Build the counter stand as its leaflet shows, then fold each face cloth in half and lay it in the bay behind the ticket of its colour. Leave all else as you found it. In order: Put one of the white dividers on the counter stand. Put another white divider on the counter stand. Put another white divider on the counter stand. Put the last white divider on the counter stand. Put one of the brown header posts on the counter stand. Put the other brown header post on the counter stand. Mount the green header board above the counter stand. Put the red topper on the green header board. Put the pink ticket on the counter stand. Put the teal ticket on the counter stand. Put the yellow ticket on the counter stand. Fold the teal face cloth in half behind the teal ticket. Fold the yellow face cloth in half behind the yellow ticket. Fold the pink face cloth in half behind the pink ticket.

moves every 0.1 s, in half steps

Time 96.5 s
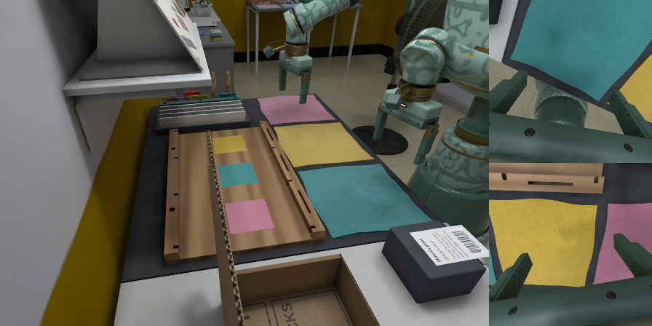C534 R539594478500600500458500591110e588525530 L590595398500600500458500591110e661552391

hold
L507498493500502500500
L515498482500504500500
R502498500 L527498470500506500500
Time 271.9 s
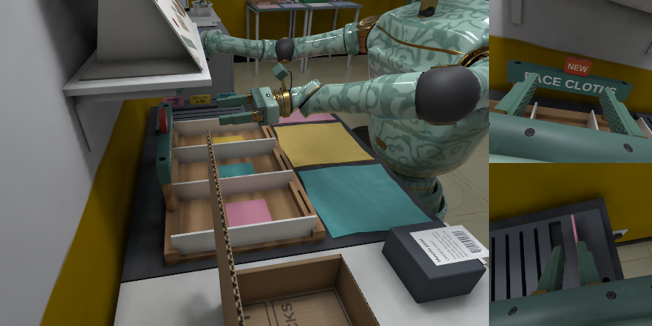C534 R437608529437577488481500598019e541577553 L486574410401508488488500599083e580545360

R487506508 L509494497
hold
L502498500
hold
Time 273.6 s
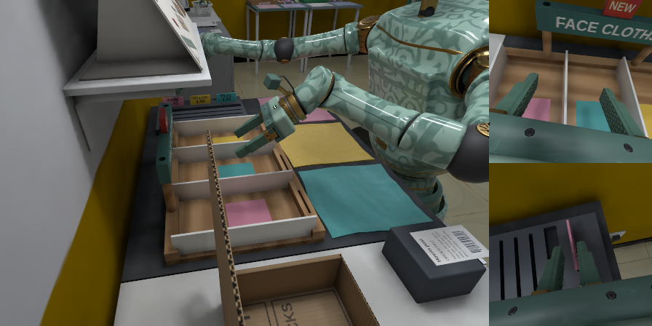C534 R435609530437577489483500599019e540577551 L498588395419558496498503600083e593566347

L552506451508530475500e562544467
L560506424506528477500e572536467
L572506402505526479500e584528464
L579498397504526484500e588516467
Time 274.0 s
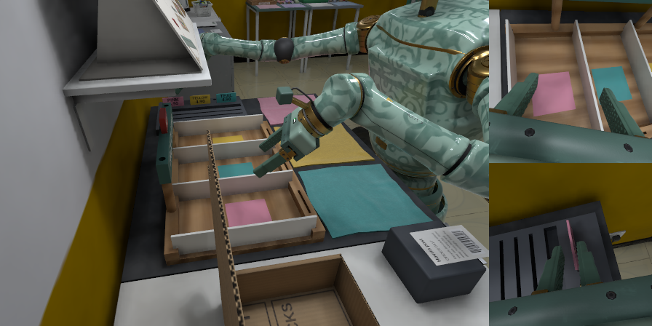C534 R435609530437577489483500599019e540577551 L511590379432572516520497598083e609574339

L582486403503528490500e587504471
L581472417503530496500e583492476
L577460431502530502500e573486483
L575456437499526506500e569478486
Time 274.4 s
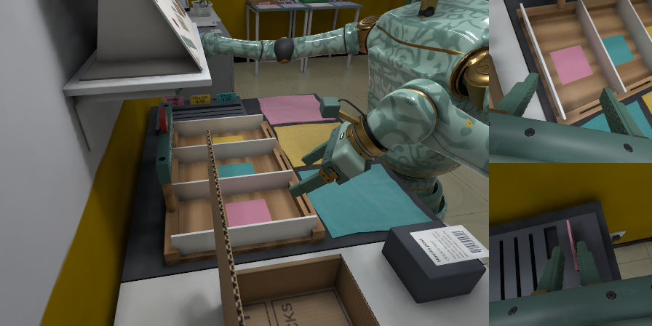C534 R435609530437577489483500599019e540577551 L529584360439572532541494591083e628573334

L569458444497522504500e562476489
L562462453497520504500e548474493
L550466463497516504500e539474496
L538472476496512501500e527480498
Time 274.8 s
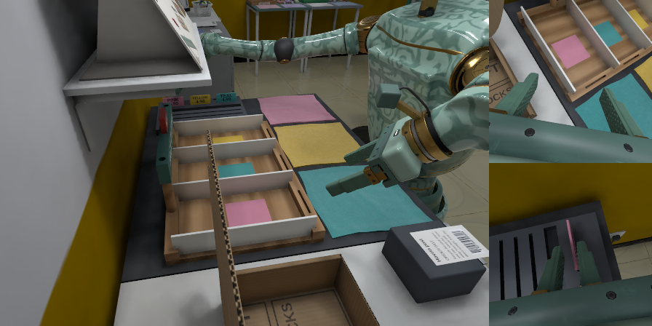C534 R435609530437577489483500599019e540577551 L542575350441571540554498584083e640567332

L524480486496508501500e512490500
L511490494e508492499
Le500500500
hold
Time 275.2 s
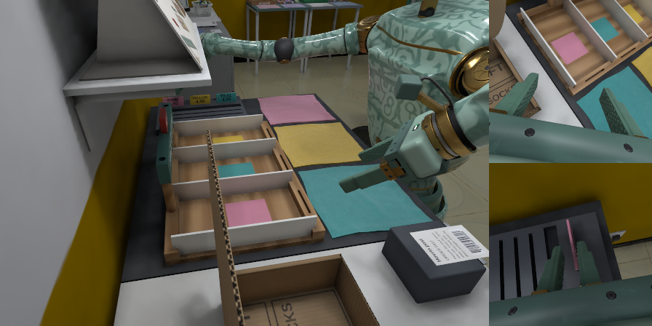C534 R435609530437577489483500599019e540577551 L545572348442571540558500582083e642565332

hold
L502500500
R500502500
R498508500
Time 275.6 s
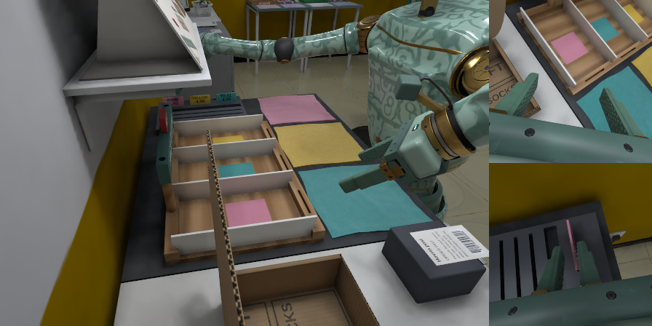C534 R435609530437577489483500599019e540577551 L545572348442571540557500582083e642565332

R496516499
R492524501
R490528498
R490530498
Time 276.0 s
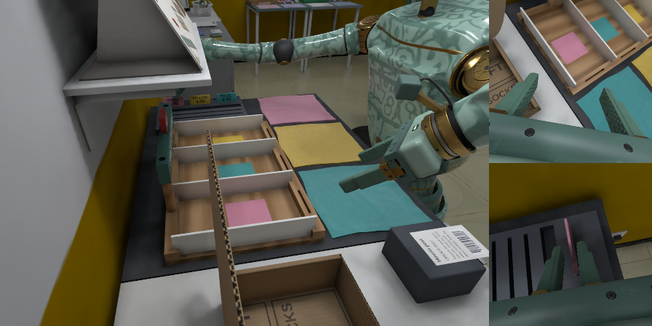C534 R433614530437577489483500599019e539577548 L545572348442571540557500582083e642565332

R492526499
R494518499
R496510501
R500504500
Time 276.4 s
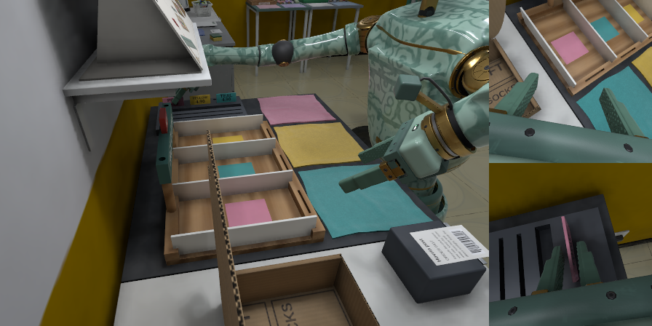C534 R432619530437577489483500599019e539577544 L545572348442571540557500582083e642565332

hold
hold
R500498500500500500481
hold
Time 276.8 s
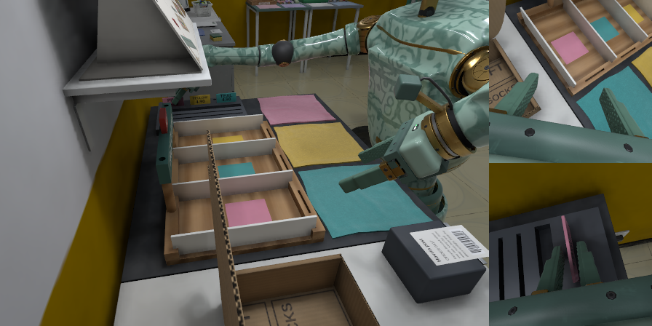C534 R432619530437577489483500599007e539578544 L545572348442571540557500582083e642565332

hold
hold
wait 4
R502496500
R500492500
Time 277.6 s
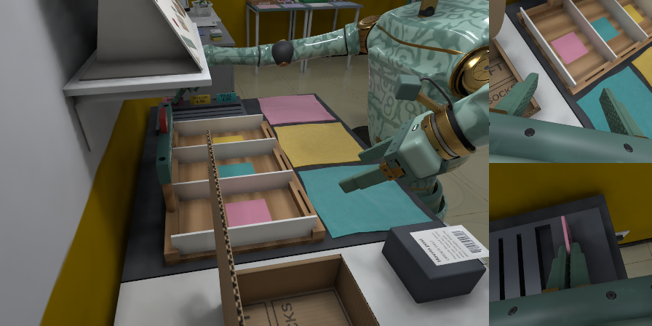C534 R432619530437577489483500599003e539577544 L545572348442571540557500582083e642565332

R500488500
R502486500
R502482500
R502480500
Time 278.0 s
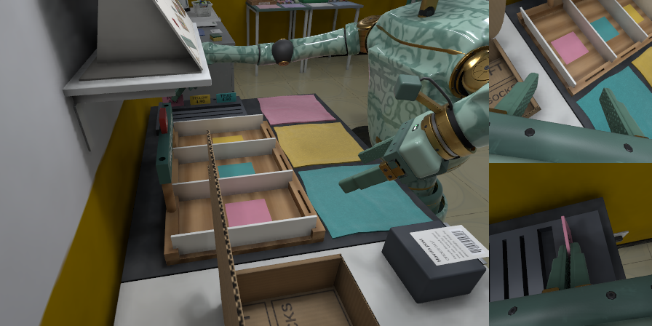C534 R432616530437577489483500599003e538576544 L545572348442571540557500582083e642565332

R502476500
R502472500
R500466500
R500462500
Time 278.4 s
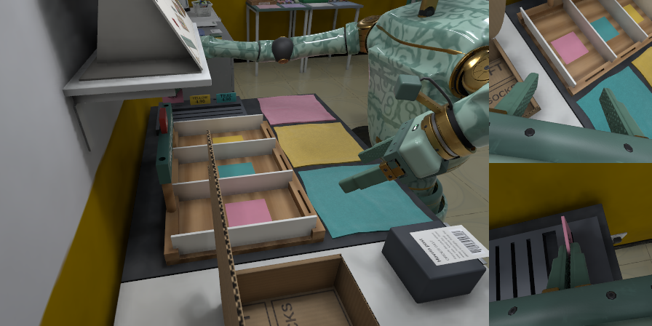C534 R432610530437577489483500599003e538574545 L545572348442571540557500582083e642565332

R500460500
R504462501
R514472498498496500500
R529486496498490500500
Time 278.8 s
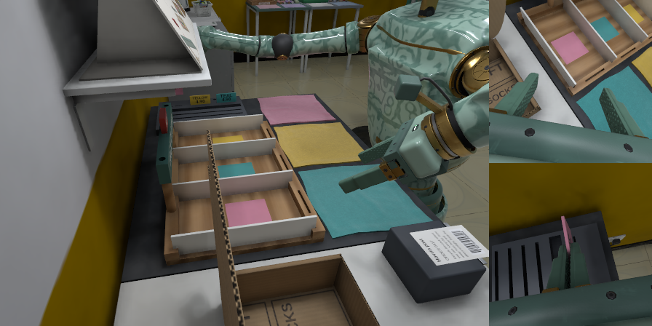C534 R433603529437577488482500598003e538572547 L545572348442571540557500582083e642565332

R550492493500484500500
R566492490500478500500
R577490486498474500500
R584488483498472498500e538514569
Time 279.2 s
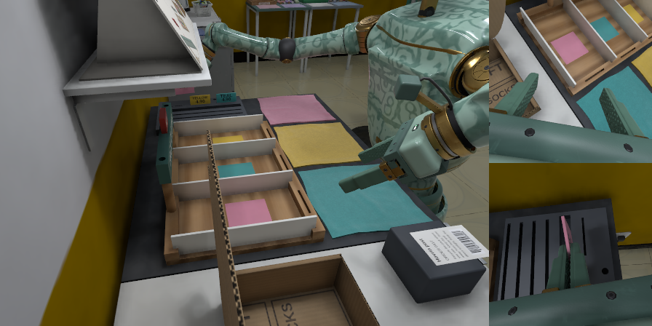C534 R446601527438576479468500595003e545580561 L545572348442571540557500582083e642565332

R582490478500472498500
R579490474500472498500
R572492469498472498500
R564494463498472498500
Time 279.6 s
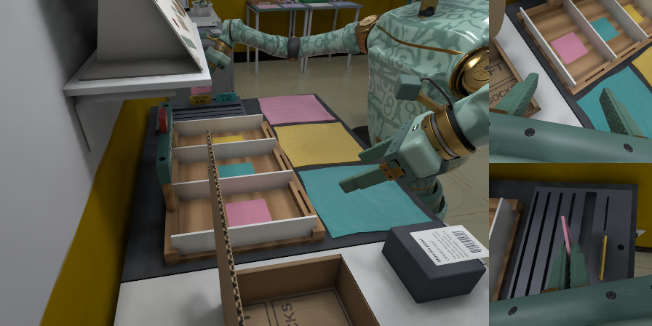C534 R463598521444576467449500586003e553581573 L545572348442571540557500582083e642565332

R553496456500472498500
R544498448500472498500
R537498443498476500500
R536498439498480500500
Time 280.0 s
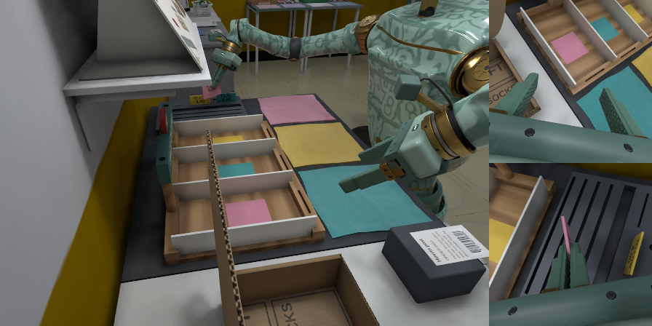C534 R473598510452576457433500574003e554582573 L545572348442571540557500582083e642565332

R536500435500480500500
R537500433500480500500
R539498429500480500500
R540498427500480500500
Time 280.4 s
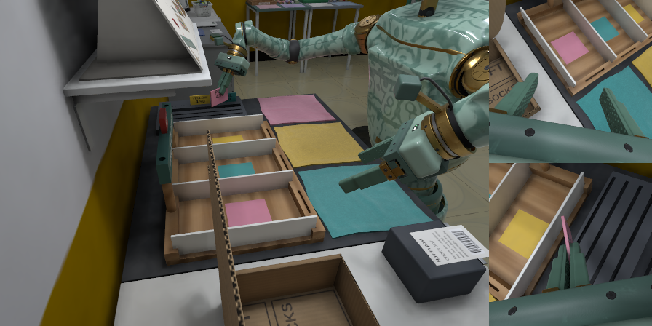C534 R481598495459577450423500563003e551583569 L545572348442571540557500582083e642565332

R540498425500480500500
R542498422500480498500
R545500420500480498500
R543498420498480500500
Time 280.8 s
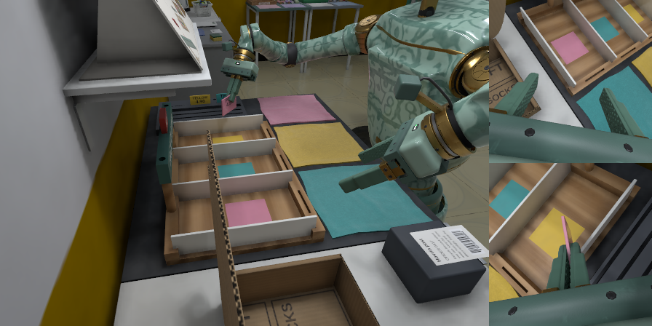C534 R490598478468577445414501551003e547584561 L545572348442571540557500582083e642565332

R543498418498480500500
R545498416500480500500
R545498416500480502500
R545500416500480500500
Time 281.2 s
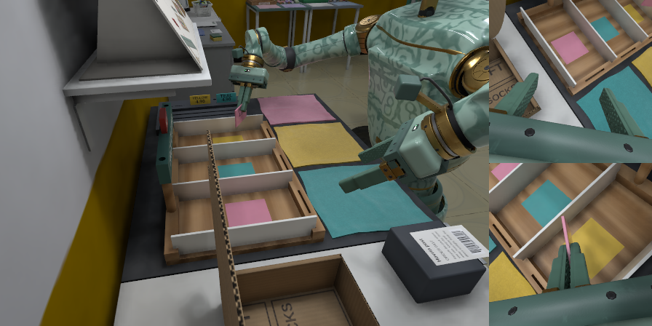C534 R499598459477577440407500537003e543585550 L545572348442571540557500582083e642565332

R546500414498482500500
R546500414498482500500e490508434
R545498416500480500500e493506430
R545498416500480500500
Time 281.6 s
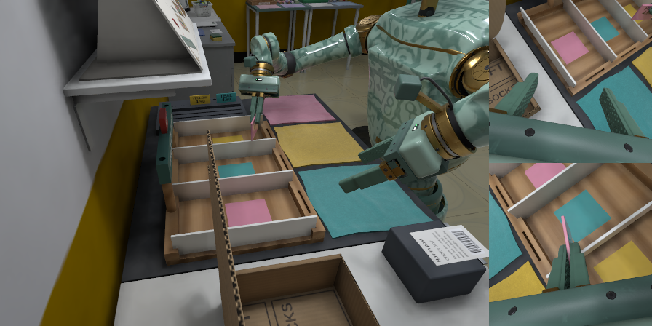C534 R509598439486577438403501523003e540586535 L545572348442571540557500582083e642565332

R545500416500482500500
R545500416498482502500
R543498418498480502500
R543498420500480500500
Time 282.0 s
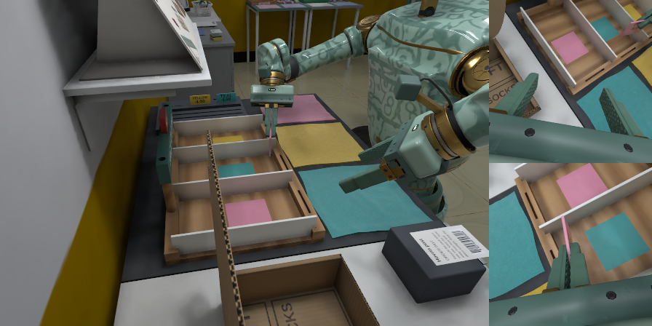C534 R519598420496577436400501508003e540585519 L545572348442571540557500582083e642565332

R542498422500482500500
R542500424498482500500
R540500425498480500500
R538500427500482500500
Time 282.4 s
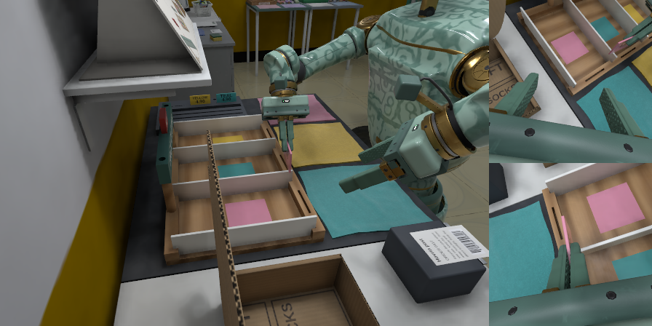C534 R528599403506577436400502492003e543583503 L545572348442571540557500582083e642565332

R535504429500486502500
R533510430498488502500
R523526441
R513542453
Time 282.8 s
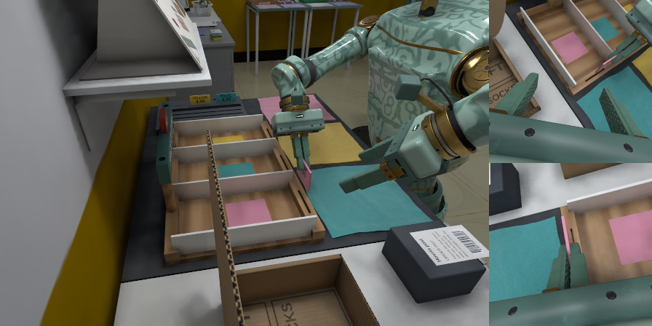C534 R535602387512577437401501483003e549580488 L545572348442571540557500582083e642565332

R506544475
R501536494
R499520504500500500500
hold
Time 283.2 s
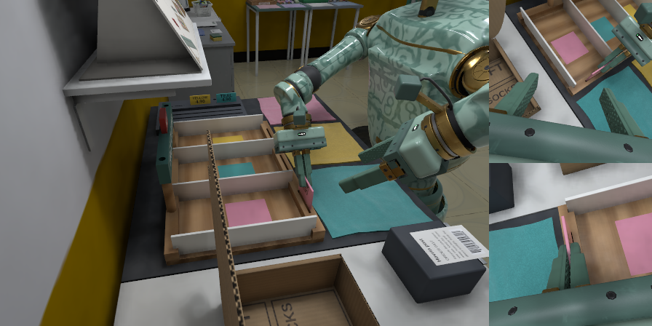C534 R535610384511577437401501484003e551583486 L545572348442571540557500582083e642565332

R500500502
hold
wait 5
R500500502
R502502502
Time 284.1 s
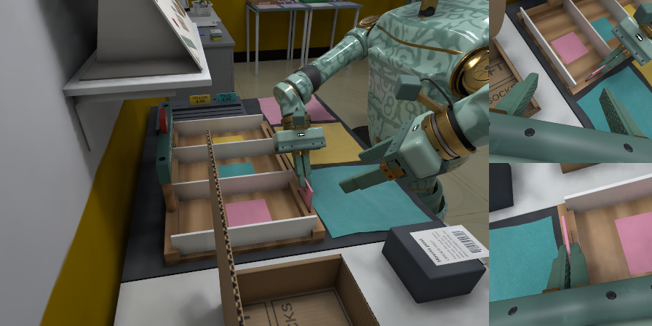C534 R535610384511577437401501483003e551584486 L545572348442571540557500582083e642565332

R502504500
R500504500
hold
R502502500
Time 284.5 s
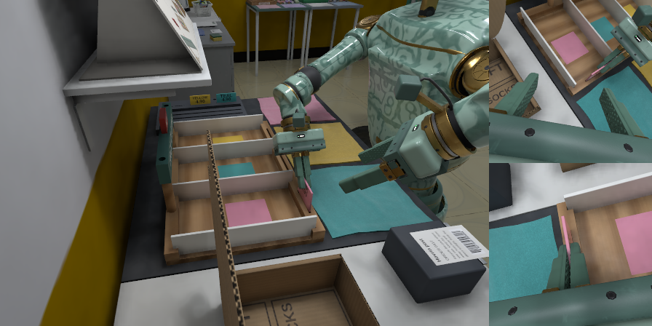C534 R535611384511577437401501483003e552584486 L545572348442571540557500582083e642565332

hold
R502502502
R500502502
R500502500
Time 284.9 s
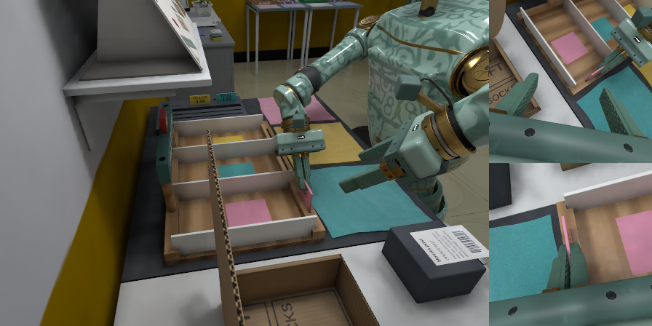C534 R535612384511577437401501483003e552585486 L545572348442571540557500582083e642565332

R502502500
R502504500
R500506500
R500506500
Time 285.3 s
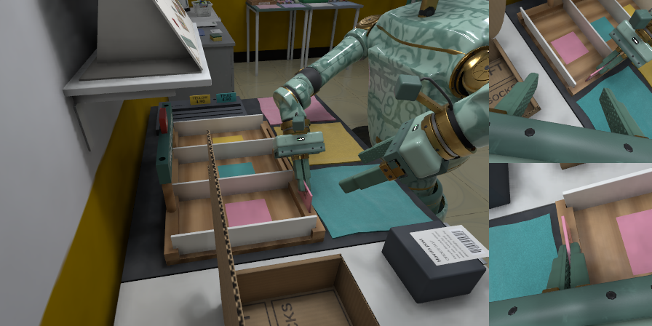C534 R535613384512577437401501483003e552585486 L545572348442571540557500582083e642565332

R502506502
R502506502
R502504500
R500502500
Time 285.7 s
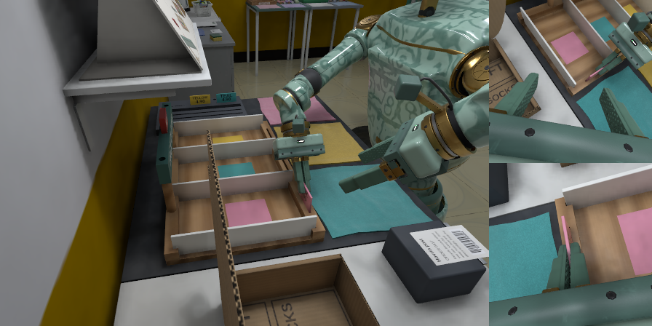C534 R535615384512577437401501483003e552586486 L545572348442571540557500582083e642565332

R500502500
hold
R502502502
R502502502
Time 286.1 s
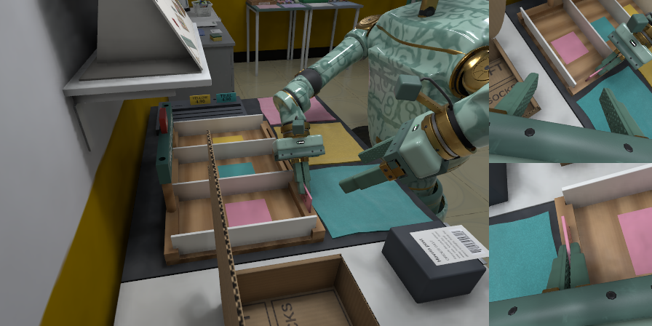C534 R535615384511577437401501483003e552586486 L545572348442571540557500582083e642565332

R500502500
R500502500
R502502500
R502502502
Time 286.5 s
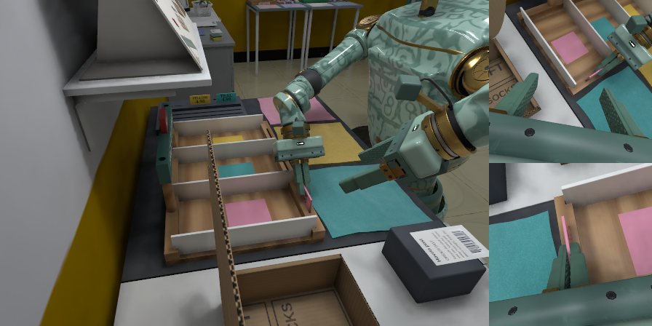C534 R535616384511577437401501483003e553586486 L545572348442571540557500582083e642565332

R500502502
R500502500
R500502500
R502502500
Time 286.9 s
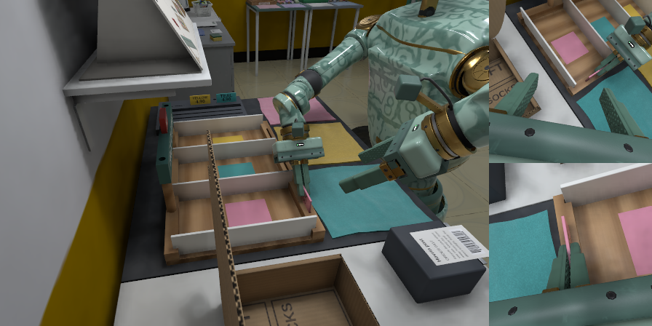C534 R535617384512577437401501483003e553587486 L545572348442571540557500582083e642565332

R502502502
R500502502
R500502500
R500504500
hold
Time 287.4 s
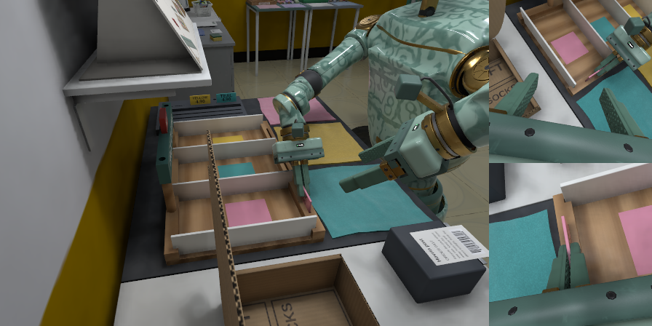C534 R535617384512577437401501483003e553587486 L545572348442571540557500582083e642565332

R502506500
R502508500
R500510500
R500500500
hold
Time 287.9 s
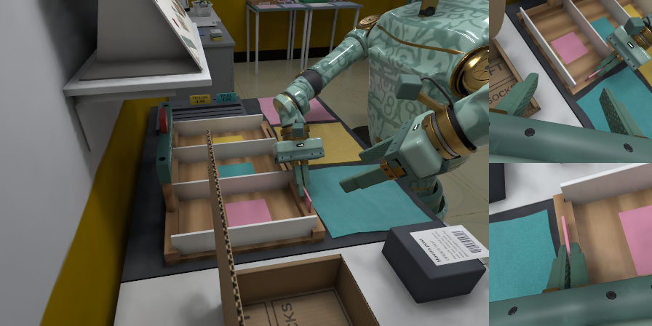C534 R535617384511577437401501483003e553587486 L545572348442571540557500582083e642565332

hold
hold
hold
hold
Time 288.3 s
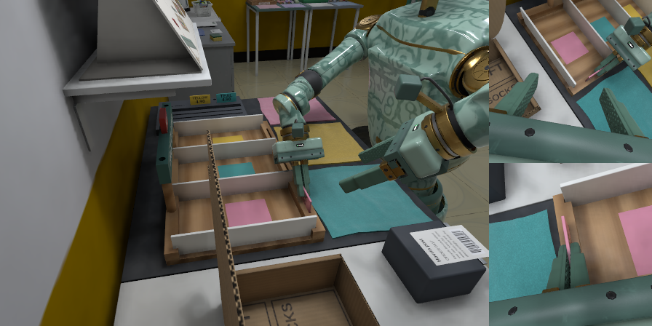C534 R535617384511577437401501483003e553587486 L545572348442571540557500582083e642565332

R502500500500500500516
hold
hold
hold
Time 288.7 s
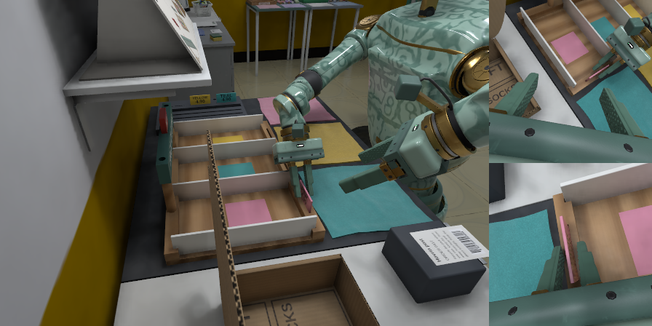C534 R535618384511577437401501483019e553587486 L545572348442571540557500582083e642565332

hold
R500498502
hold
hold
hold
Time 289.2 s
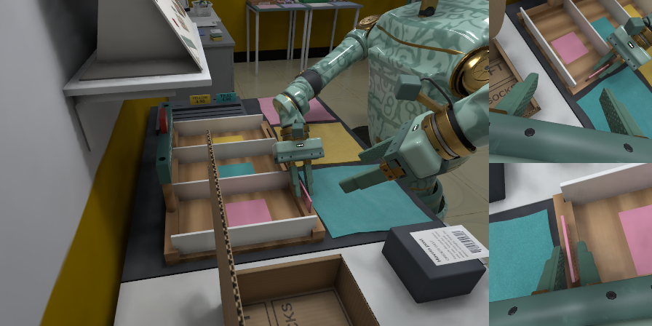C534 R535617384512577437401501483019e553587486 L545572348442571540557500582083e642565332

R502490500
R502482500
R500474500
R500466500
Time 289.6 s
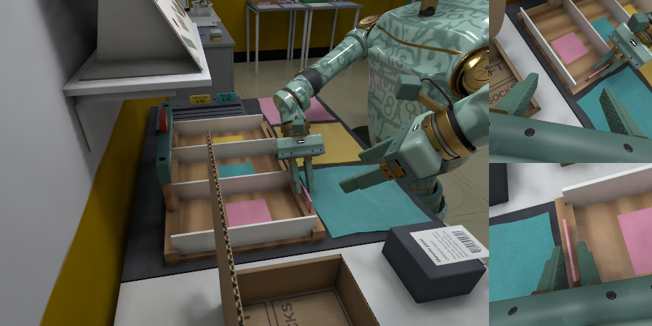C534 R535614384511577437401501484019e552586486 L545572348442571540557500582083e642565332

R502462500
R502464502
R496472514502504500500
R490480529504508501500
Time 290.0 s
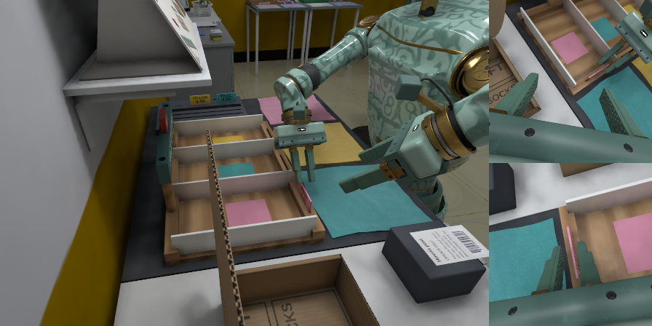C534 R535607385510577437401501485019e550582487 L545572348442571540557500582083e642565332

R483478546508512501500
R477474559510516502500
R475480569508518501500
R472492577508520501500
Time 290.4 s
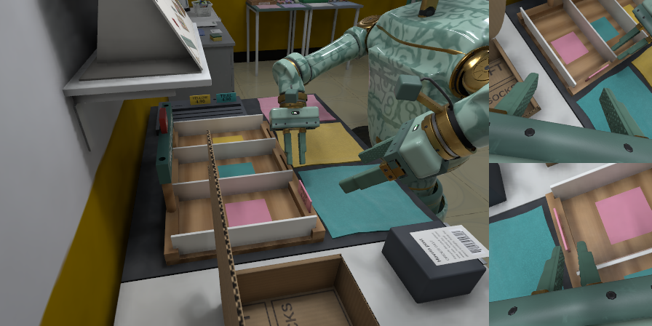C534 R530602398502581441400500497019e544581497 L545572348442571540557500582083e642565332

R472498579504522501500
R474500579502522500500
R475500581502522498500
R477500582500522498500
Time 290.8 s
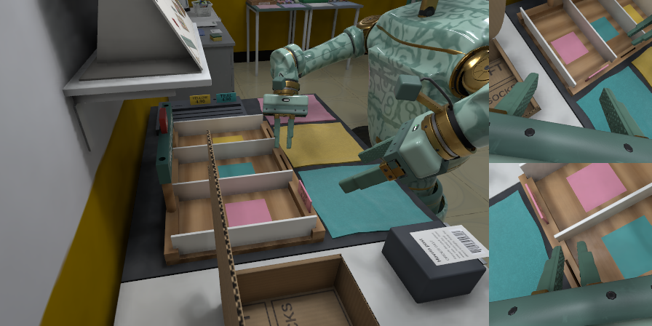C534 R524602415492582443401500514019e540583513 L545572348442571540557500582083e642565332

R477502582500522500500
R475502583502522500500
R477500585502524498500
R478500588500524498500
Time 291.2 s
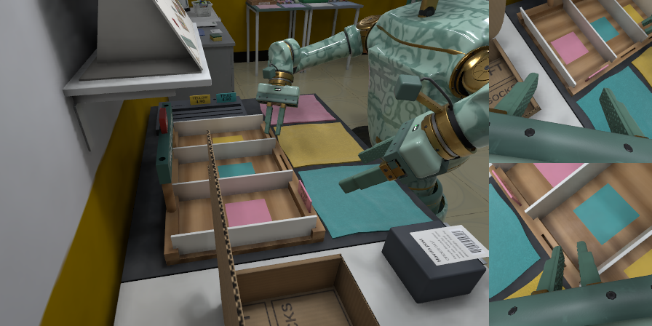C534 R519602434482582445405500531019e539584530 L545572348442571540557500582083e642565332

R479502586500522500500
R479502586500522500500
R478502588500524498500
R478502588500524498500e520500570
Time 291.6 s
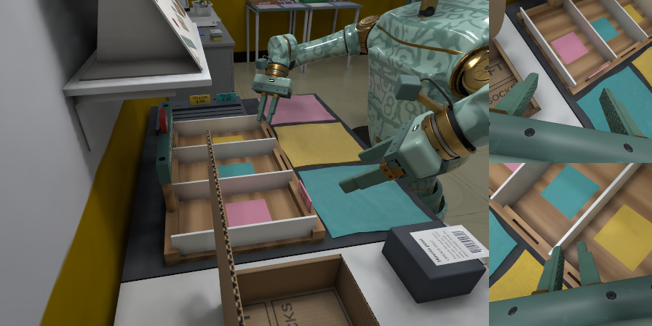C534 R514602453472581449412500548019e541583547 L545572348442571540557500582083e642565332

R478502588502522500500e522500566
R476500587502522500500
R477502585500524498500
R479502586500524498500
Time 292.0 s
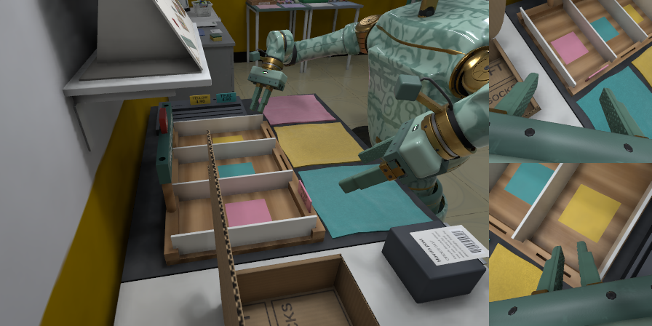C534 R509602472464582455422500562019e547583563 L545572348442571540557500582083e642565332

R479502586502522500500
R477502583500522500500
R477500583500524500500
R475502583502524500500
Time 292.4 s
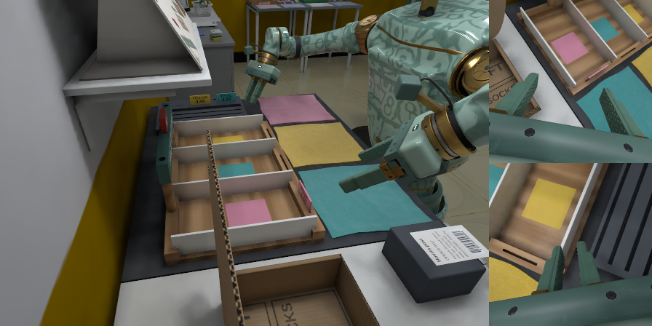C534 R504603491457582462434500575019e555580576 L545572348442571540557500582083e642565332

R475502581500522500500
R476502579500522500500
R474502577500524500500
R472502577500524500500
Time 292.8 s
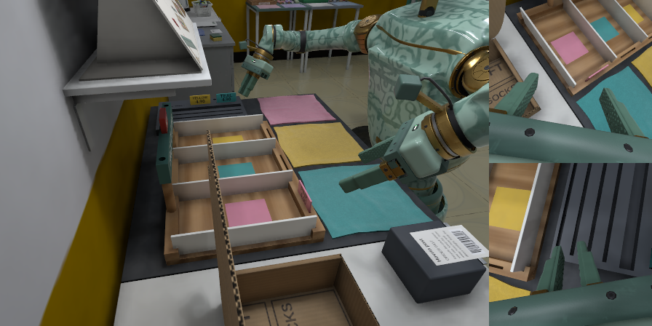C534 R499603509451582470449501586019e563576585 L545572348442571540557500582083e642565332

R472502575502522500500
R471502572502522500500
R469506570500524500500
R470510566500526500500
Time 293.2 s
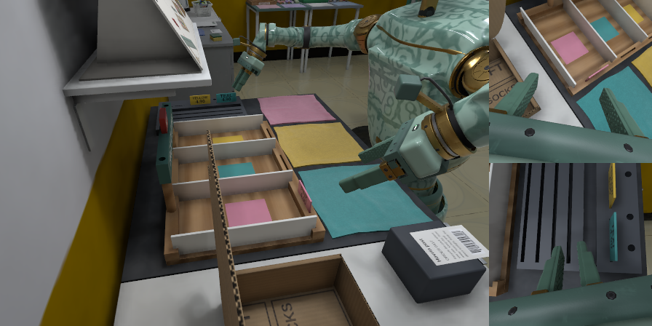C534 R492604525446582479464500593019e568573590 L545572348442571540557500582083e642565332

R471516560500524500500
R471518554500522500500
R477516541500518500500
R486510528502512500500
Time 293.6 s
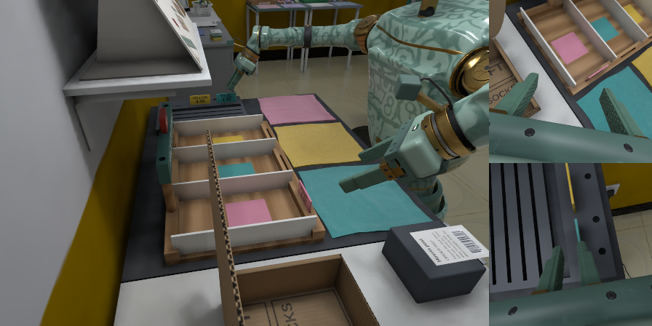C534 R486608537444582488480501598019e570573591 L545572348442571540557500582083e642565332

R494504515502506500500
hold
R500500500
hold
hold
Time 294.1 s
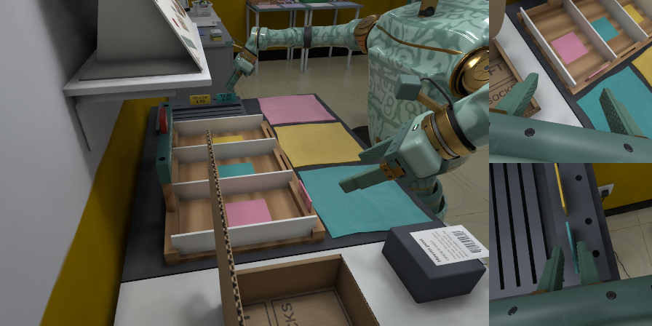C534 R485609539444582490483500599019e570574591 L545572348442571540557500582083e642565332

hold
hold
R502498498
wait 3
R500506500
